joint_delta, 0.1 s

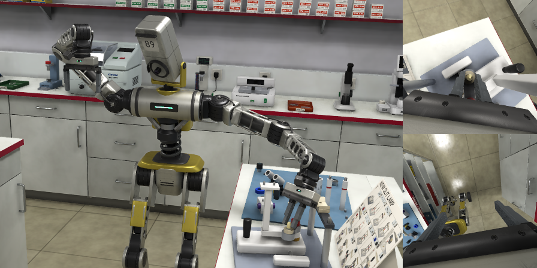R joints -5 132 43 103 -39 106 -140, 301 -269 483, 0 0 -100, 0 -100 0, 110. L joints 68 62 -64 45 -76 71 -60, 545 528 142, 40 -30 -87, -59 -81 0, 23. Torso joints 416. Base. Camera 2011 453 846, -95 -15 -28, -16 99 4

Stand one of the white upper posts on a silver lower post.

R501500500501500500500500 L516531504531498525513500 B500500500
